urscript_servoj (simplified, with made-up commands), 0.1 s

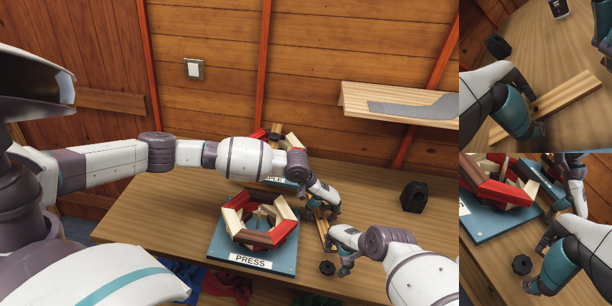R joints 88 69 -99 106 90 -36 -16, 621 -304 54, 0 0 -100, 65 76 0, 39, tips 22 17 153, 21 99 154, 8 54 93. L joints 76 10 -81 68 62 -49 8, 780 -193 21, 1 0 -100, -63 78 -1, 31, tips 21 -23 153, 22 -93 155, 9 -55 93. Torso joints 558. Base. Camera 3 -376 839, 63 49 -60, 62 -78 1
right: servoj([1.5272, 1.1963, -1.7275, 1.8516, 1.5658, -0.6256, -0.2778])
right: rq_move(171)
right: set_thumb([0.022, 0.017, 0.153])
right: set_index([0.021, 0.099, 0.154])
right: set_middle([0.008, 0.054, 0.093])
left: servoj([1.3323, 0.1791, -1.4072, 1.1931, 1.0821, -0.8553, 0.1396])
left: rq_move(189)
left: set_thumb([0.021, -0.023, 0.153])
left: set_index([0.022, -0.093, 0.155])
left: set_middle([0.009, -0.055, 0.093])
set_torso([0.558])
set_base([0.000, 0.000, 0.0000])

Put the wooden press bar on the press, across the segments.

right: servoj([1.5277, 1.1962, -1.7269, 1.8511, 1.5668, -0.6260, -0.2787])
right: set_thumb([0.022, 0.016, 0.153])
right: set_index([0.022, 0.100, 0.154])
right: set_middle([0.009, 0.054, 0.092])
left: servoj([1.3311, 0.1786, -1.4079, 1.1912, 1.0817, -0.8537, 0.1385])
left: rq_move(200)
left: set_thumb([0.021, -0.027, 0.153])
left: set_index([0.023, -0.087, 0.155])
set_base([0.000, 0.000, -0.0001])
